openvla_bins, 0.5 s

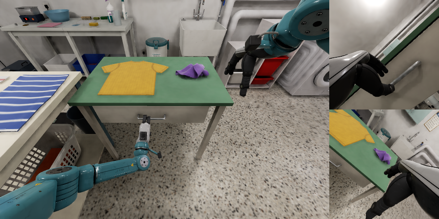R 223 -91 397, 0 70 72, 0 -72 70, 96, tips 15 -12 123, 21 106 124, 4 106 125. L -91 71 700, 0 -35 94, 0 94 35, 34, tips 15 -22 124, 21 -71 125, 4 -71 125. Base. Head 0 46. Camera 1289, 0 -70 -72

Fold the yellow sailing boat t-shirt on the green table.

128 128 128 128 128 128 255 128 128 128 128 128 128 128 128 128 128 125 138 128 128 128 91 128 128 128 128 128 128 128 128 128 128 128 128 128 128
